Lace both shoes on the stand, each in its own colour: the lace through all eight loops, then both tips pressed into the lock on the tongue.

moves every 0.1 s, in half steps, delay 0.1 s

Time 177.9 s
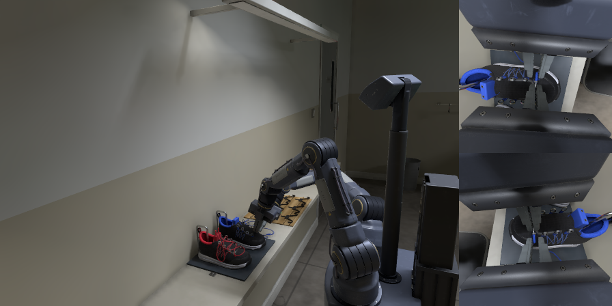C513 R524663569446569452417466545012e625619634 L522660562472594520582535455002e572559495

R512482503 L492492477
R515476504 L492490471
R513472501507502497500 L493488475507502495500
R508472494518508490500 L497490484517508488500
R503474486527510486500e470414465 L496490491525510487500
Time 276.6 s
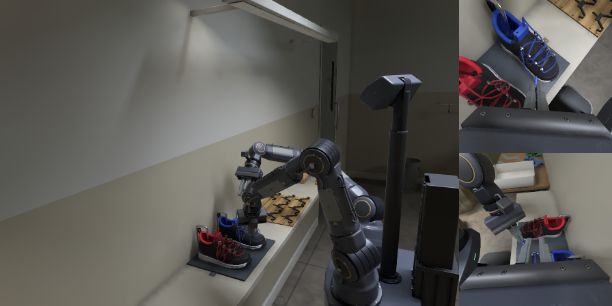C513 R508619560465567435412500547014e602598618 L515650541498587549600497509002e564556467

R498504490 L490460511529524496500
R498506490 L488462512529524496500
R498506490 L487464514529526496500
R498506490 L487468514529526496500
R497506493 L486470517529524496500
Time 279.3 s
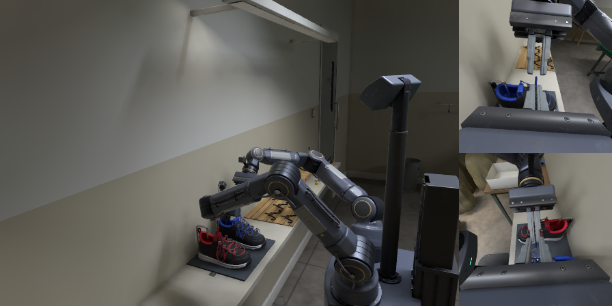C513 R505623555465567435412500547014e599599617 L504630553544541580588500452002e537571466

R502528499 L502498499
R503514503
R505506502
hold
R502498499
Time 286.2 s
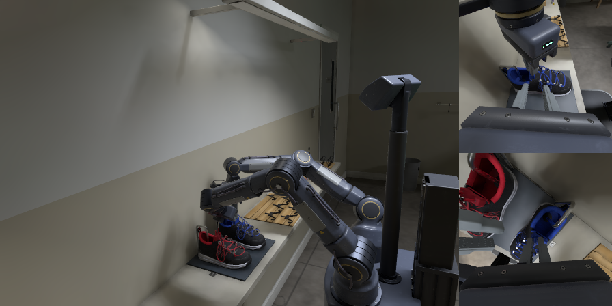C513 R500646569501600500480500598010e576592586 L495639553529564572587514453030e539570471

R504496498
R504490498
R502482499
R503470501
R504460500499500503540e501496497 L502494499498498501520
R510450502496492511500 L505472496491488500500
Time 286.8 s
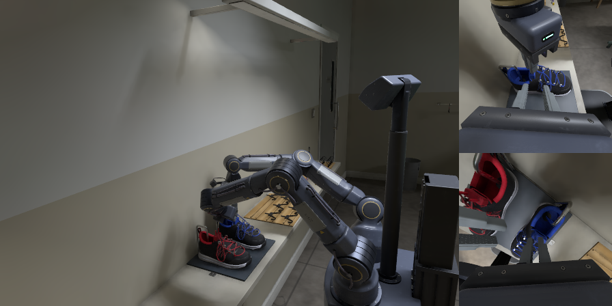C513 R500643569501600500480500598010e576591585 L495639553529564572587514453030e539570471

R517444508492486521500 L509450490484476498500
R536442517490482526500 L514444481481470497500
R549450522488482527500 L516452471480472498500
R561458530490482526500 L518458462480472498500
R575462537490482526500 L523464453481472497500
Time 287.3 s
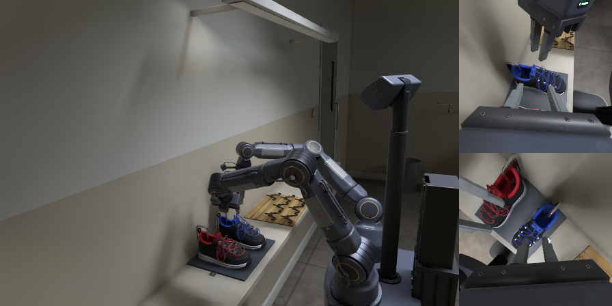C513 R506629572483598492468502595034e592581596 L497628548516573567595507470050e550562467

R585468540491484524500e626470554 L527470447483474496500
R587476539491486519500e621478539 L527476447483478496500
R587482541493486518500e622478521 L524482446484480498500
R585486541492488517500 L524488446487482499500
R578490538493490514500 L524492450488484498500
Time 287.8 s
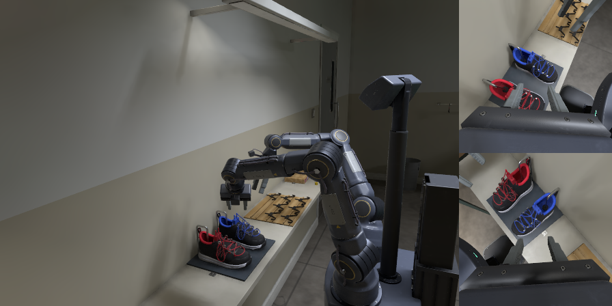C513 R528621583464591480454501589050e626572607 L504621535503583556600502492050e565556457

R567492534496492511500 L522494456490488498500
R547496523496494506500 L514496468495492498500
R530498513497498503500 L509498481497494499500
R514500507 L505500491
R507500501500500500500
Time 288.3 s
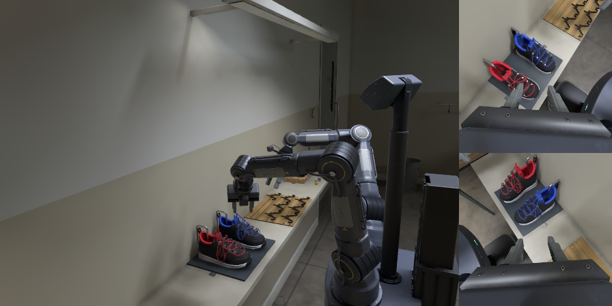C513 R543620590457586474448500585050e647568604 L508620525498586551600500503050e571555449

hold
R502498499
hold
hold
hold
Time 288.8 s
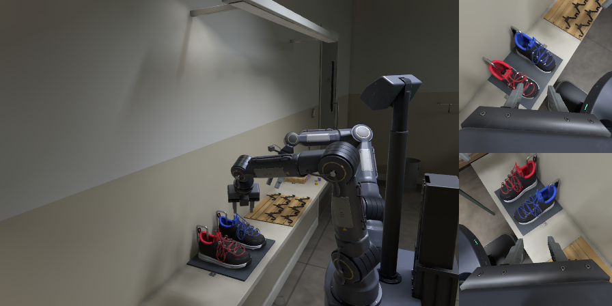C513 R544620590457586474448500585050e648568603 L508620524498586550600500503050e571555449

hold
hold
hold
hold
hold
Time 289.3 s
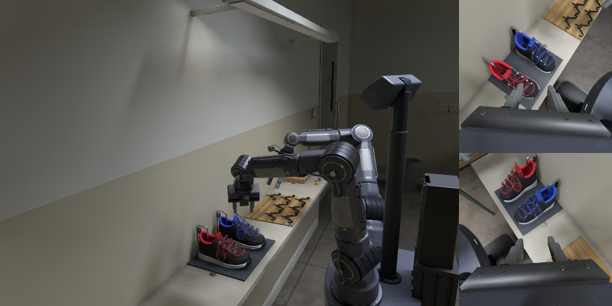C513 R544620590457587474448500585050e648568603 L508620524498586550600500503050e571555449

done
